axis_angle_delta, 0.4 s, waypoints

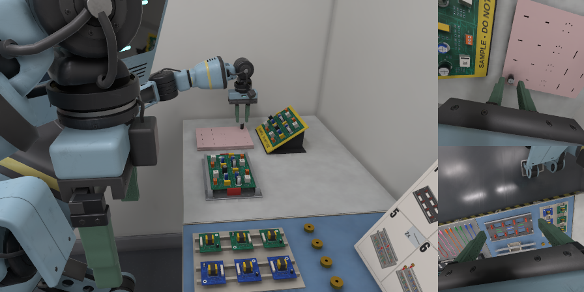R 317 -385 347, 0 0 -100, 0 100 0, 110. L 605 551 60, 1 0 -100, -100 0 -1, 27. Base. Camera 392 -643 570, 9 88 -47, 100 -10 1

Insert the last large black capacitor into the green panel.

left position: 0.0 0.0 -1.4; rotation: 0.03 -0.56 -0.83 0.1
base: 0.0 0.0 0.0
